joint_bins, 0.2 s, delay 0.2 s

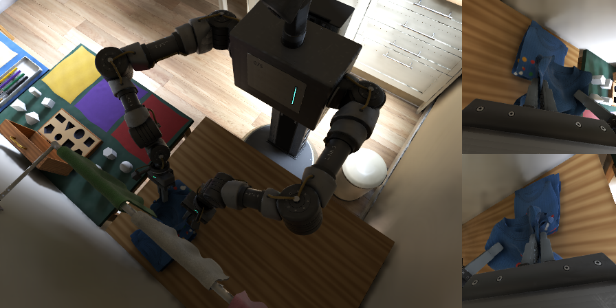R joints 98 32 -115 104 -39 -23 -18, 631 -144 934, 53 30 -79, -1 -93 -36, 8. L joints 97 8 -113 91 -44 -24 -5, 634 -21 935, 53 -31 -79, -1 -93 36, 7. Torso joints 734. Base. Camera 618 267 1949, -25 -28 -93, -60 79 -8

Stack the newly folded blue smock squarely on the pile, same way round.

126 122 129 107 131 139 122 16 126 123 125 103 135 146 113 15 126 128 128 128
